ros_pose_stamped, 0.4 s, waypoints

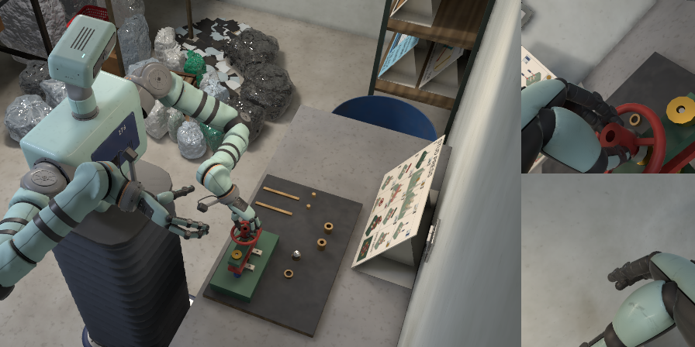R 461 -221 662, 65 71 -28, 71 -69 -9, 81, tips 13 -10 103, 18 89 104, 3 90 105. L 413 70 202, 3 -3 -100, -100 -7 -3, 16, tips 12 -25 104, 21 -52 105, 4 -54 105. Base. Camera 892 -830 1608, -29 60 -75, 90 44 1
right_pose: {position: {x: 0.4606, y: -0.2214, z: 0.6621}, orientation: {x: -0.747, y: -0.286, z: -0.537, w: 0.267}}
right_gripper: {position: 0.0806}
right_thumb: {thumb_x: 0.0126, thumb_y: -0.0103, thumb_z: 0.1033}
right_index: {index_x: 0.0178, index_y: 0.0890, index_z: 0.1043}
right_middle: {middle_x: 0.0034, middle_y: 0.0896, middle_z: 0.1053}
left_pose: {position: {x: 0.4135, y: 0.0703, z: 0.2021}, orientation: {x: 0.732, y: -0.681, z: 0.022, w: 0.002}}
left_gripper: {position: 0.0156}
left_thumb: {thumb_x: 0.0120, thumb_y: -0.0247, thumb_z: 0.1036}
left_index: {index_x: 0.0214, index_y: -0.0522, index_z: 0.1046}
left_middle: {middle_x: 0.0044, middle_y: -0.0536, middle_z: 0.1048}
base: {forward: 0.0000, left: 0.0000, turn_left: 0.000}

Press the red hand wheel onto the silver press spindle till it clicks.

right_pose: {position: {x: 0.4635, y: -0.2210, z: 0.6617}, orientation: {x: -0.748, y: -0.286, z: -0.536, w: 0.267}}
left_pose: {position: {x: 0.4143, y: 0.0715, z: 0.2042}, orientation: {x: 0.732, y: -0.681, z: 0.013, w: 0.005}}
left_gripper: {position: 0.0018}
left_thumb: {thumb_x: 0.0165, thumb_y: -0.0559, thumb_z: 0.0889}
left_index: {index_x: 0.0173, index_y: -0.0367, index_z: 0.0983}
left_middle: {middle_x: 0.0043, middle_y: -0.0374, middle_z: 0.0978}
base: {forward: -0.0003, left: 0.0003, turn_left: 0.001}
